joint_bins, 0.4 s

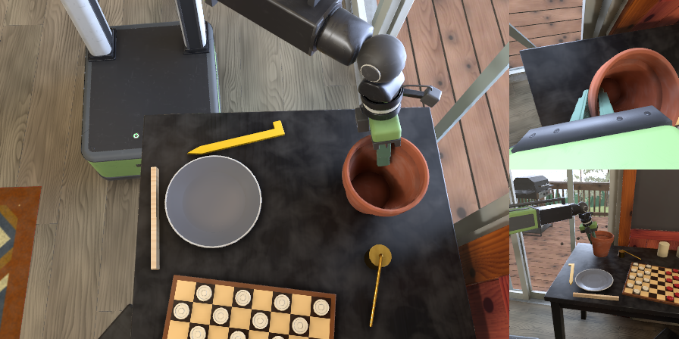R joints -48 178 -3 -71 -37, 578 580 82, 25 22 -94, 97 -9 24, 18. Torso joints 584. Camera 896 287 896, -36 4 -93, 10 100 1

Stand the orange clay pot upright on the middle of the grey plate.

127 125 125 130 130 1 155
